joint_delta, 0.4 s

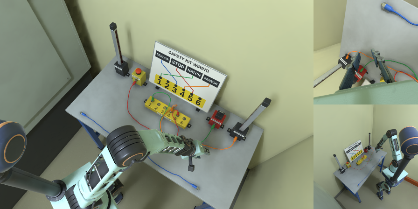R joints 3 31 -4 120 -87 7 11, 575 -105 953, 47 -21 -86, -79 33 -51, 42. Torso joints 412. Base. Camera 197 -212 2088, 28 37 -89, 81 -58 1

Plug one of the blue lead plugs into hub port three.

R452492480549411597470500 B500500500
